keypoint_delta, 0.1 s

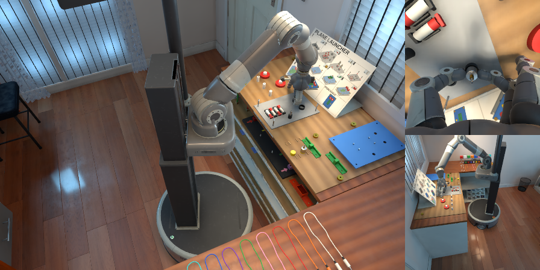R 447 1120 1207, 0 100 4, 14 -4 99, 22, tips 0 -26 158, 30 100 174, 0 20 160, -30 94 177. Base. Camera 1955, -4 76 65, 100 5 0

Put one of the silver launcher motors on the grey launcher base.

R500477499499501487502500512t500492500i500507496m500510499r500509496
